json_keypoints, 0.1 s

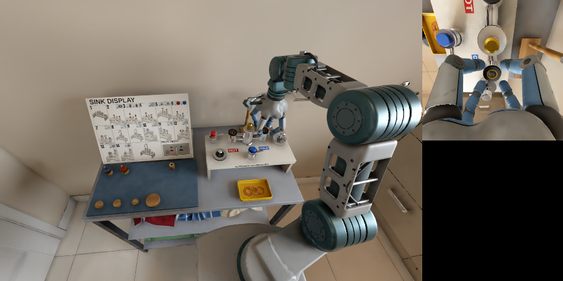R 512 -109 185, 0 0 -100, 71 -71 0, 46, tips 0 -33 158, 32 0 158, 0 33 158, -33 0 158. Base. Head -5 50. Camera 17 156 722, 64 -6 -77, -9 -100 0
{"arm": {"points": [511.8, -108.6, 305.3, 488.6, -85.1, 185.3, 535.5, -132.3, 185.4], "thumb": [0.0, -32.8, 157.6], "index": [32.3, 0.0, 157.5], "middle": [0.0, 32.6, 157.7], "ring": [-33.2, 0.0, 158.0]}, "base": [0.0, 0.0, 0.000], "head": [-0.088, 0.873]}

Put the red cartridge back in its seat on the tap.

{"arm": {"points": [511.1, -104.6, 335.3, 490.4, -84.2, 215.2, 532.5, -125.1, 215.3], "thumb": [0.0, -27.8, 156.6], "index": [25.3, 0.0, 155.5], "middle": [0.0, 25.6, 155.7], "ring": [-25.2, 0.0, 156.0]}, "base": [0.1, 0.0, 0.000]}
